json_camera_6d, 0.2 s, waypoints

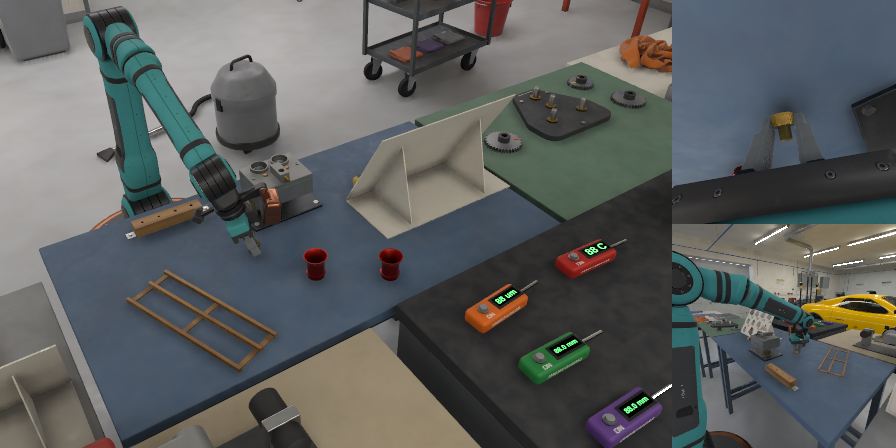R -197 54 1545, 32 68 66, -22 -62 75, 24. Base. Camera 1030, 0 -78 -62
{"arm": {"position": [-0.197, 0.054, 1.545], "rotation": [-0.921, 0.387, 0.045, -0.223, -0.618, 0.754], "gripper": 0.024}, "base": [0.000, 0.000, 0.000]}

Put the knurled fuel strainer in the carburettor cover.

{"arm": {"position": [-0.192, 0.055, 1.545], "rotation": [-0.968, 0.036, -0.248, -0.218, -0.612, 0.760], "gripper": 0.000}, "base": [0.000, 0.000, 0.000]}
